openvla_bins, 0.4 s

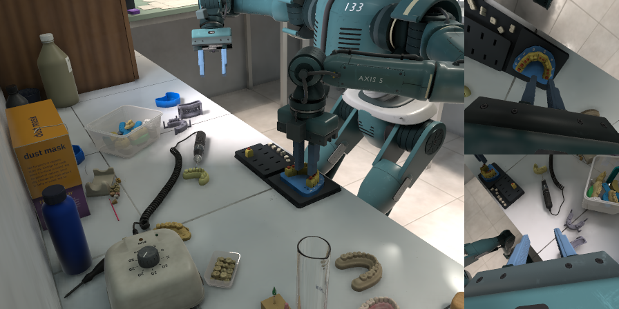R -53 -232 1171, 4 99 -17, -100 4 4, 50. L 150 23 850, 7 86 50, 71 31 -63, 21. Base. Camera 515, -6 -87 -49

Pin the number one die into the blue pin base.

128 128 128 128 128 128 115 96 108 162 122 46 82 55 128 128 128
